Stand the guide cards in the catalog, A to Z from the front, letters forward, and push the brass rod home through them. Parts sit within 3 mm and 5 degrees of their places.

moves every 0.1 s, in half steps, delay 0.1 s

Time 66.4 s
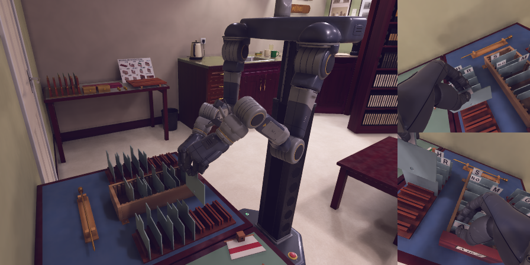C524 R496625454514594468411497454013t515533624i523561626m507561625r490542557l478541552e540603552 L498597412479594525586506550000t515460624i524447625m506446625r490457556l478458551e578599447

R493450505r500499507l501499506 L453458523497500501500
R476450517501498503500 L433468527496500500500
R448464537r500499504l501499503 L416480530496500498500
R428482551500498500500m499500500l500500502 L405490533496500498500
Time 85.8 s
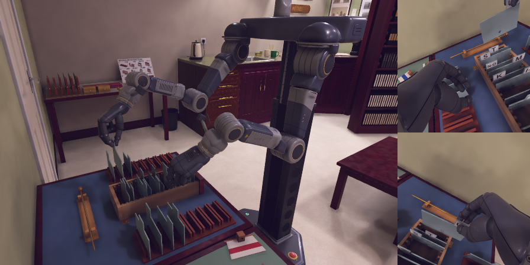C524 R429598441508596475416493447000t515540624i523554625m506553626r490542556l478541551e499578521 L487614410479594527586505550013t515467624i524439626m506439625r490460566l479461560e580599447

R506564487 L500514437
R507560495 L499530462499500502500
R504542497 L500544482
R504528497 L501548494
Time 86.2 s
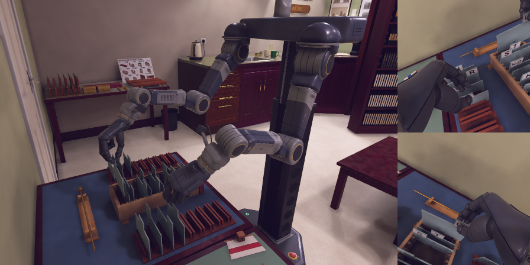C524 R430610438508596474416493447000t515540624i523554625m506553626r490542556l478541551e501580521 L486619400479594527587505550013t515467624i524439626m506439625r490460566l479461560e578598444

R505520498 L500540500
R505512498 L499526502
L501510503
hold
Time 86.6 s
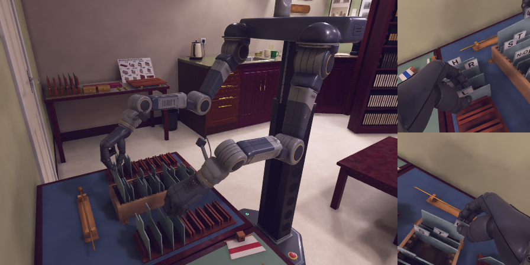C524 R431614437507596474416492447000t515540624i523554625m506553626r490542556l478541551e502581521 L486627400479594527587505550013t515467624i524439626m506439625r490460566l479461560e579599445

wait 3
L501498503
hold
hold
R502498501497500501500 L501498503t500495500i500507500m500505500
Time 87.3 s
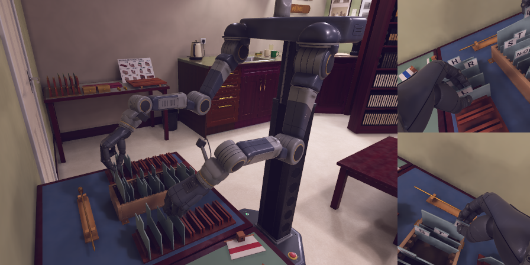C524 R431614437507596474416492447000t515540624i523554625m506553626r490542556l478541551e502581521 L486627400479594527587505550013t515467624i524439626m506439625r490460566l479461560e579599445

R503498499496502500500 L499498502
R500504504493502496500 Lt500495500i500508499m500506500
R497508510491500496500 Lt500495500i499506499m500506500
R496512512493500496500 Lt500495500m500506500
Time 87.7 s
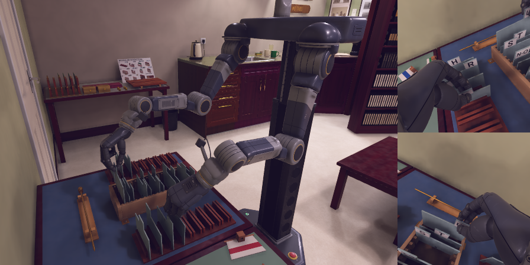C524 R430615437509595470415491448000t515540624i523554625m506553626r490542556l478541551e503582522 L486627400479594527587505550001t515462625i524447626m507446626r490460566l479461560e579599445

R497510510495500497500t500515495i498492497 Lt500497499i499502499m500501499
R498506508 Lt501491496i499504498m499503497r500500498l500499498
Lt502485494i498507497m499505496r500500497l501500497
Lt502485494i498508497m499507496r500500497l501499497
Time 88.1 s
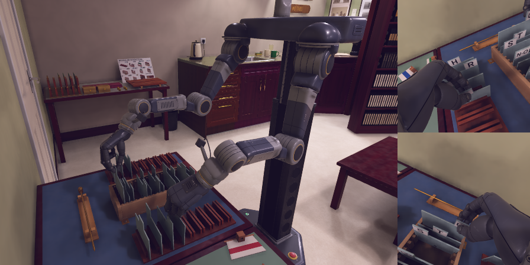C524 R430617439510594467415491448000t514540624i523553625m506553626r490542556l478541551e503583523 L486627400479594527587505550000t515461624i524447625m506447625r490460564l479461558e579599445

Lr500500497l501499497
R502500501 L502496501r500500497
R502512501 L500492500t501486495i498509497r500500497l500500498
R504526502 L500484500r500500497l500500498
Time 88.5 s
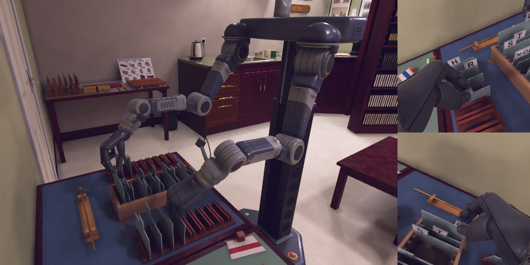C524 R430618439510594468415491448000t514540624i523554625m506553626r490542556l478541551e503583523 L486626400479594527586505550000t515460624i524447626m506447625r490460561l479460555e579598445

R504536502 L499470502
R502538501 L501458503m500506497r500499497l500499498
R502530501 L501454503
R502518501 L502458501
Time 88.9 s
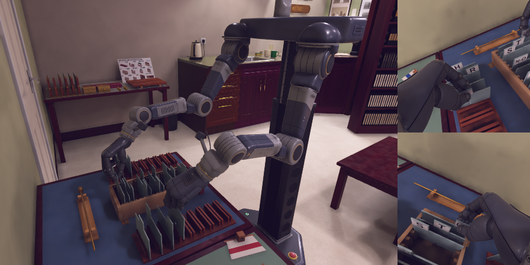C524 R430626438510594468415491448000t514540624i523554625m506553626r490542556l478541551e504583523 L485617400478594527586505550000t515460624i524448626m506447625r490459557l479459552e577598443

L502474501r499499499l500499499
R501500503 L502490501
hold
Lr500498499
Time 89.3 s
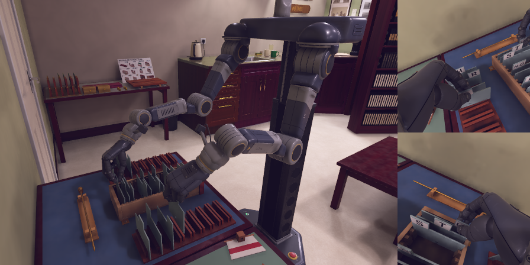C524 R430627438510594467415491448000t514540624i523554625m506553626r490542556l478541551e504583523 L485615400479594527587505550000t515460624i524448626m506447625r490458556l478458551e577597442

Rt500511496i499494498m500494497 L501498503
Rt500504499i500498499m500498499 L500490504
Rt500499500i500501500m500501500 L499478506
R504498502t500498500i500502500m500502500 L496458512
Rt500497500i500503500m500503500 L491440518499498497500
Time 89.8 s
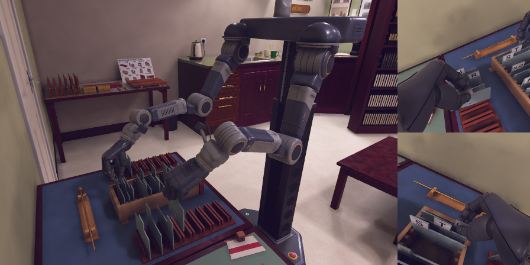C524 R430627438510594467415491448001t514539625i523555625m506554626r490542556l478541551e504583523 L485612401479594527586505550000t515460624i524448626m506447625r490457556l478458551e575596442

Rt500496500i500504500m500504500 L484436528
R501494503t500494500i500506500m500507500r500500503l500500503 L479442539499498497500
R501482503i500504500m500505499r500499504l500499503 L469456554499498497500
R501468503r500498507l501498506 L462470564
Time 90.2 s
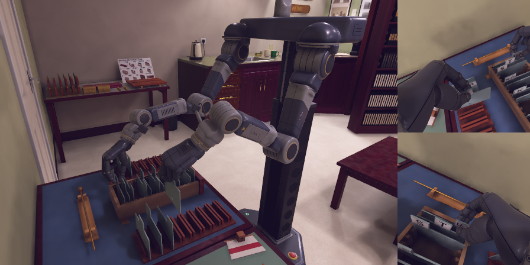C524 R430625438510594468415491448013t514533625i523561625m506561626r490542559l478541553e504583523 L480598409480594526586504552000t515460624i524448626m506447625r490457556l478458551e570594440

R502454505501500498500l500499504 L458484571499498497500
R502446514i501500500r500500503l500500503e489496508 L457492573
R503456539501502498500r500500502l500500502 L457498573498498499500
R507472566r500500502 L455502572498498499500
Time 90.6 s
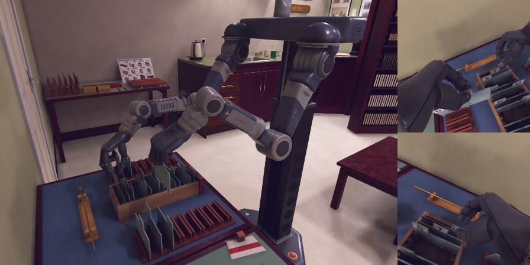C524 R430616441511594468415492448015t514532625i524561625m506561625r490541564l478540557e503584526 L471596423481595525585503552000t515460624i524448626m506447625r490457556l478458551e564592443

R508484587499500497500 L455506572498498499500
R507494597499500497500r500500501l501500501 L459512569498498499500
R507500602 L467524557
R507502597501502498500 L476536544
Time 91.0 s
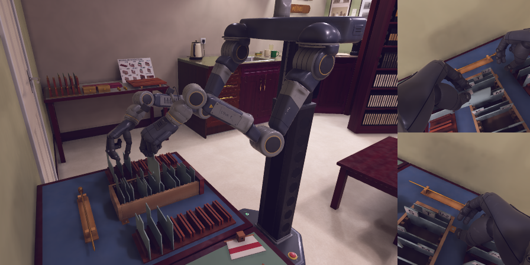C524 R431614460512594468414493449015t514532625i524561625m506561625r490541565l479540559e509592536 L461599438482595524584503554000t515460624i524448626m506447625r490457556l478458551e560591447

R506510577502502496500l500499501 L485550530
R505522554 L490556520500500500500
R503538530 L496548512
R501548512 L498534508
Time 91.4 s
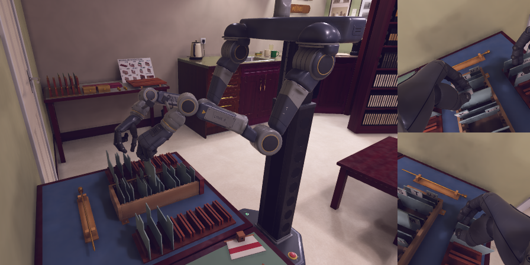C524 R432617476513594468413495450015t514532625i524561625m506561625r490541566l479539560e513596542 L457610444482596524584502554000t515460624i524448626m506447625r490457556l478458551e562593449

R501546503 L499524506
R500534500 L500516504
R503516499 L501508503
R503504499 Lm499505498
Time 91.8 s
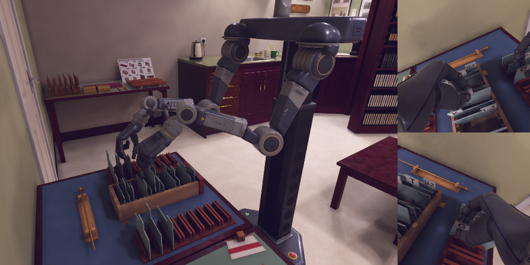C524 R432627476513594468413495450015t514532625i524561625m506561625r490541566l479539560e515596543 L457615445482596524584502554000t515460624i524448626m506447625r490457556l478458551e563594450

hold
hold
hold
hold
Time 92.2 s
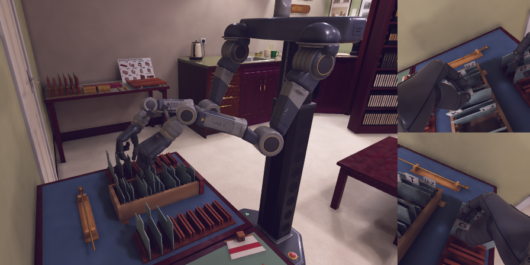C524 R432627476513594468413495450015t514532625i524561625m506561625r490541566l479539560e515596543 L457615445482595524584502554000t515460624i524448626m506446625r490457556l478458551e563594450

hold
L503498499
hold
L503498499
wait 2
Rt501506499i500496500m500496500 L501498503500494500500
Rt501506499 L500500504501490503500
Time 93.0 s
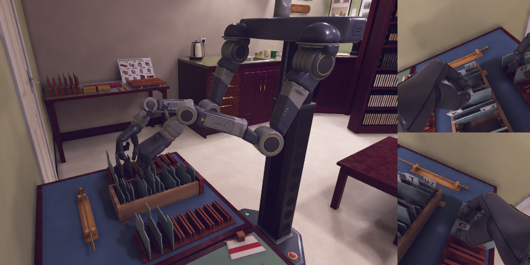C524 R432627476513594468413495450013t515533624i524560625m506561625r490541566l479539560e515596543 L457615445482595523583502555000t515460624i524448626m506446625r490457556l478458551e563594450

Rt500505500i500496500m500496500 L502502501504494504500
Rt500503500i500496500m500496500 L505504494509498504500
Rt500503500i500496500m500496500 L507506490509500504500
R501498498t500504500i500495500m500495500 L509508491
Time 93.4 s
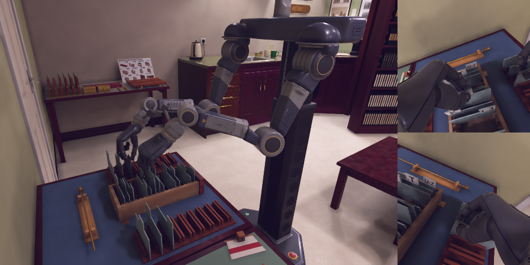C524 R432627476513594468413495450002t515538624i524555625m506555625r490541566l479539560e515596543 L457616444478594528582502558000t515460624i524448626m506446625r490457556l478458551e564595451

Rt500501500i500495500m500495500 L504504496502500501500
R502498501t501505498i499498499m500499499l500500499 L503500499
Rt501512495i498497497m500497497r500500497l501500497
Rt502517493i498496497m500496496
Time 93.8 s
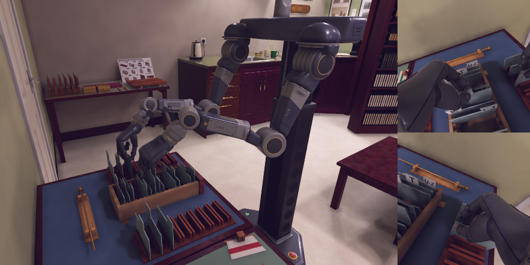C524 R432627476513594468413495450000t515539624i524554625m506554625r490541565l479539559e514596542 L457617444478593528582502558000t515460624i524448626m506446625r490457556l478458551e565595451

Rt501514495i498494498m500494497r500500497l501501497 L503502499
R502492501i498493498r500500497l501500497 L502514501
R500484500i498492497m499493497l501500498 L502528501
R500470500r500500497l500500498 L502536501
